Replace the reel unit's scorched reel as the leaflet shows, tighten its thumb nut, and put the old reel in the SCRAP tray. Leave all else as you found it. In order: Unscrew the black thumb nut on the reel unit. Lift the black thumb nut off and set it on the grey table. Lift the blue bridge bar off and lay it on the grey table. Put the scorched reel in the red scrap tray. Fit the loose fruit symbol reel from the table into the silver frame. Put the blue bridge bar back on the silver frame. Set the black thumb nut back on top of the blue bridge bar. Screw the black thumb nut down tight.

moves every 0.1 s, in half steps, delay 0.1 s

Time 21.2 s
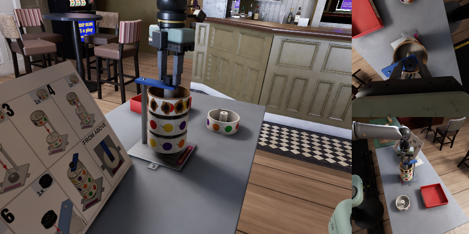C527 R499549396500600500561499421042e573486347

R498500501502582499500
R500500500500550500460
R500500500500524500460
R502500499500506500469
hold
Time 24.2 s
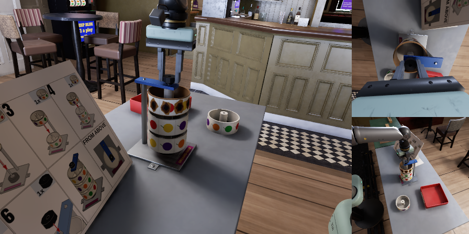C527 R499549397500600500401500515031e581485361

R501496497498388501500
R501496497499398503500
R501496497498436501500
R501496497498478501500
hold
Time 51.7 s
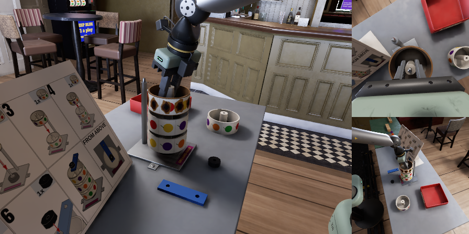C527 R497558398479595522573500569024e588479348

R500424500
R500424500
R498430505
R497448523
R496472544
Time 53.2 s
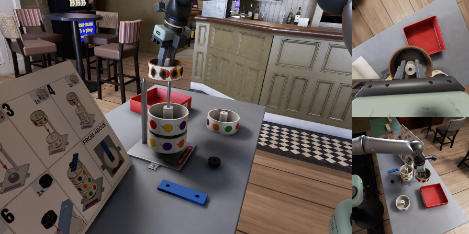C527 R493553442479595522573500569024e574493372

R493560582503500501500
R492562580
R492564574
R493566567
R496554550
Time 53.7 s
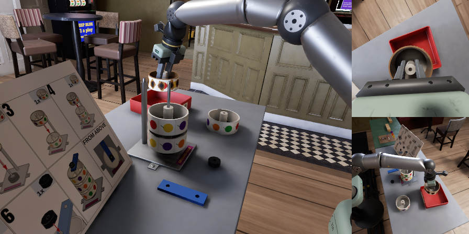C527 R491571464479595523573499569024e567510387

R498540529
R499520512
hold
R500498500
hold
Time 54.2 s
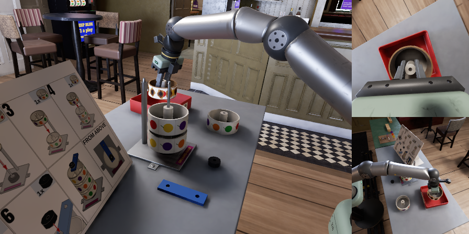C527 R490580472479595523573499569024e564519393

R500504500
R500524500
R500546500
R500558500
R500558500
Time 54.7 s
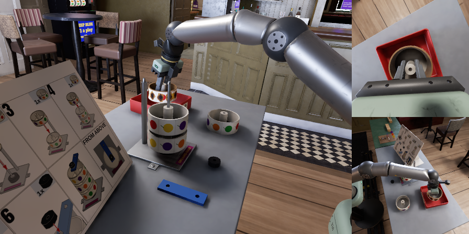C527 R490585472479595523573499569024e564520393

R500544500
R500528500500500500526
R502512499
hold
hold
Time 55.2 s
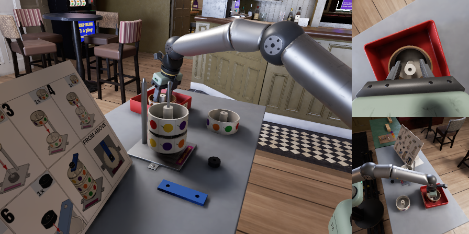C527 R490595472479595523573499569050e563522394

hold
hold
R500474500
R500448500
R505446496498502501500
R514464492497504499500
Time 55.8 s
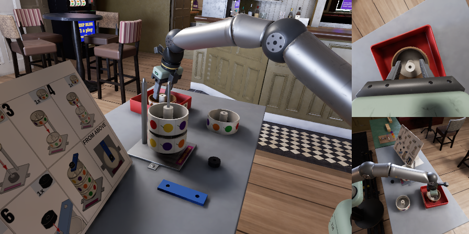C527 R490588472479595523573500569050e564520394

R538472478495508498500
R566478461489512496500
R588484451487516495500
R594490446486520493500
R597492443485522491500
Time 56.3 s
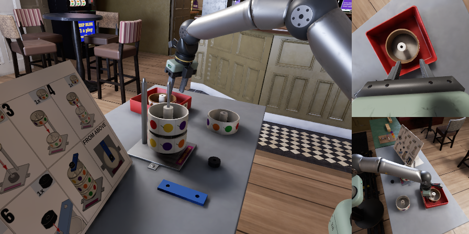C527 R506582463484597517580503560050e572506388

R599496442482522490500
R600498444484524490500
R600500444484524490500
R597502443486522489500
R592506447487520491500
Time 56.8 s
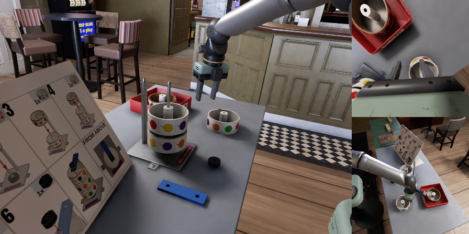C527 R533581447495600506591503541050e584490376

R571512457490514492500
R549516473493508494500
R523510487
R507502497499502498500
hold
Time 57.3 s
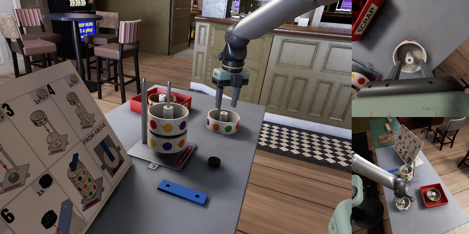C527 R547583439499600500595500532050e591485371

hold
R499516498
R496532495
R497542497
R497542499
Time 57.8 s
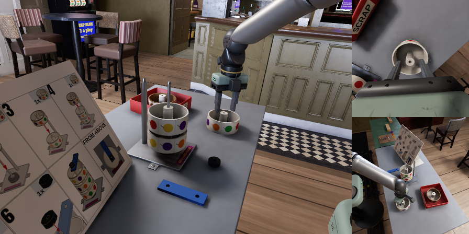C527 R547588438500600500595500531050e590486371

R500534500
R500522500
R500510500
R500504500
hold
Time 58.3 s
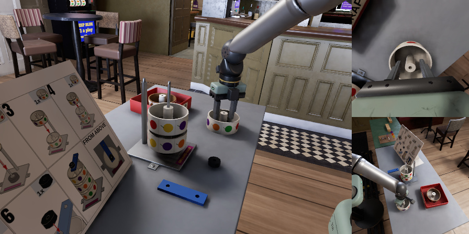C527 R547595438500600500595500531050e588488374

R500500500500500500460
R500500500500500500460
R500500500500500500465
hold
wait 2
R500474500500494500500
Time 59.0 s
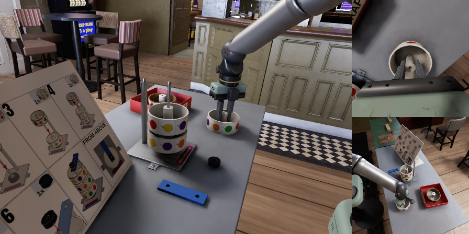C527 R547595438500600500595500531025e588488374

R499446498500484500500
R496420495500460500500
R490406492500434500500
R483402486500418500500
R474404477500410500500
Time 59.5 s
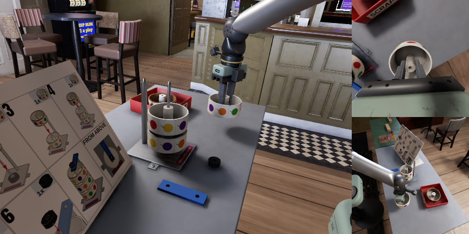C527 R545576437500600500576500565025e593484369

R464410470500406500500
R457414464500402500500
R453424460500398500500
R449432455500398500500
R444438449500398500500
